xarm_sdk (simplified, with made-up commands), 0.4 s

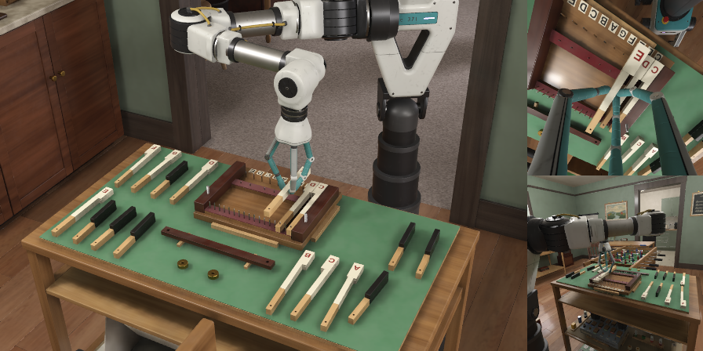R 398 -356 90, -4 -5 -100, 50 87 -6, 8, tips 0 -17 199, 4 6 197, -5 6 197. Base. Camera 1845 -456 1072, -84 2 -54, 4 100 -3
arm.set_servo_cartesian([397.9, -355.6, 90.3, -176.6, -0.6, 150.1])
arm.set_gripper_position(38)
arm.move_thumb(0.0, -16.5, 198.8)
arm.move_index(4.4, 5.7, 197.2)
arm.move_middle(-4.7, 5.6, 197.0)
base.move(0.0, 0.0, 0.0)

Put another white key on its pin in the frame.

arm.set_servo_cartesian([399.8, -354.8, 89.4, -176.6, -0.6, 150.1])
arm.set_gripper_position(0)
arm.move_thumb(0.0, -1.4, 193.9)
arm.move_index(-6.7, -5.1, 191.2)
arm.move_middle(6.1, -4.3, 191.1)
base.move(0.1, 0.1, 0.0)
